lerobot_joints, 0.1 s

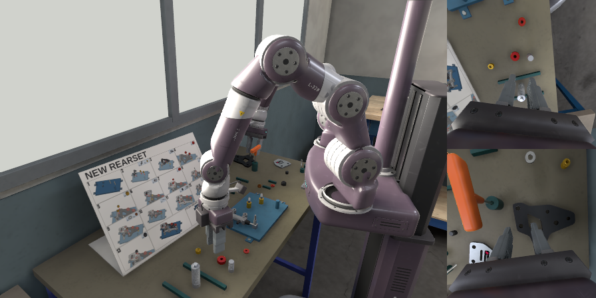R joints 43 38 24 88 24 37 46, 387 -418 59, 9 25 -96, 94 -33 1, 40. L joints 19 21 25 111 -1 22 26, 372 298 101, 0 0 -100, -70 71 1, 27. Torso joints 726. Base. Camera 204 871 623, 23 -89 -39, -97 -25 0
{"right_j1.pos": 42.9, "right_j2.pos": 38.3, "right_j3.pos": 24.5, "right_j4.pos": 88.3, "right_j5.pos": 23.9, "right_j6.pos": 37.1, "right_j7.pos": 46.2, "right_grip.pos": 42, "left_j1.pos": 19.3, "left_j2.pos": 20.9, "left_j3.pos": 25.4, "left_j4.pos": 111.4, "left_j5.pos": -0.7, "left_j6.pos": 22.4, "left_j7.pos": 26.2, "left_grip.pos": 29, "t1.pos": 726.0, "forward.pos": 0.0, "left.pos": 0.0, "turn_left.pos": 0.0}

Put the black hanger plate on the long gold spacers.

{"right_j1.pos": 42.9, "right_j2.pos": 39.9, "right_j3.pos": 24.9, "right_j4.pos": 87.4, "right_j5.pos": 24.9, "right_j6.pos": 36.6, "right_j7.pos": 45.6, "right_grip.pos": 42, "left_j1.pos": 19.3, "left_j2.pos": 20.9, "left_j3.pos": 25.4, "left_j4.pos": 111.4, "left_j5.pos": -0.7, "left_j6.pos": 22.4, "left_j7.pos": 26.2, "left_grip.pos": 29, "t1.pos": 726.0, "forward.pos": 0.2, "left.pos": 0.1, "turn_left.pos": 0.0}
